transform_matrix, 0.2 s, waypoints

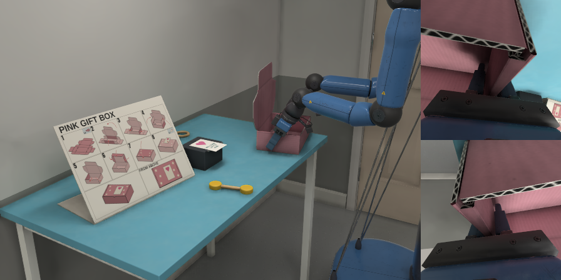R 497 -171 31, 50 1 -87, -1 100 0, 19. L 499 75 30, 49 1 -87, -1 100 0, 26. Base. Camera 94 1749 697, 34 -87 -35, -93 -36 -2
right matrix: -0.867 -0.012 0.497 0.497 -0.009 1.000 0.010 -0.171 -0.497 0.004 -0.868 0.031; gripper: 0.019
left matrix: -0.874 -0.009 0.486 0.499 -0.006 1.000 0.007 0.075 -0.486 0.003 -0.874 0.030; gripper: 0.026
base: 0.000 0.000 0.000

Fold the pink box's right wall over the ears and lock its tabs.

right matrix: -0.894 -0.012 0.447 0.496 -0.007 1.000 0.012 -0.170 -0.447 0.007 -0.894 0.057; gripper: 0.025
left matrix: -0.894 -0.009 0.449 0.498 -0.008 1.000 0.005 0.075 -0.449 0.001 -0.894 0.054; gripper: 0.025
